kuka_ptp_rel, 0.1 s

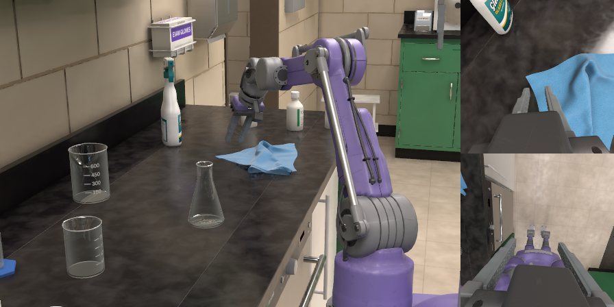R joints -34 13 43 -4 84 34, 348 40 369, 0 0 -100, 0 -100 0, 80. L joints 36 32 98 -6 55 5, 540 625 69, 32 41 -85, 63 -76 -13, 28. Torso joints 299. Camera -1242 85 578, 91 28 -29, 29 -96 -2

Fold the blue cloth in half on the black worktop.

R: PTP_REL {A1 0.10, A2 -0.18, A3 0.05, A4 0.04, A5 -0.04, A6 -0.10}
L: PTP_REL {A1 1.14, A2 2.74, A3 -2.19, A4 2.00, A5 0.81, A6 0.55}
